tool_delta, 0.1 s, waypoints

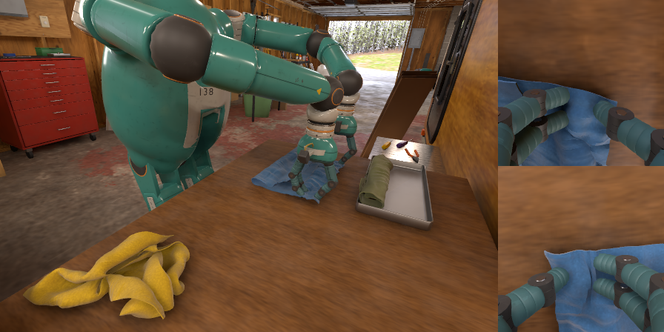R 160 320 566, 0 100 0, -84 0 54, 20, tips 0 -19 145, 12 18 146, -12 17 147. L 281 321 775, 0 100 -1, 85 -1 -53, 20, tips 0 19 145, 12 -18 146, -12 -18 146. Base. Camera 1138, 1 41 91, 100 -3 0

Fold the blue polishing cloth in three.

R501500503501500500491t500504500i500496500m500494500 L501500503499500500491t500495500i500502500m500505500 B500500500
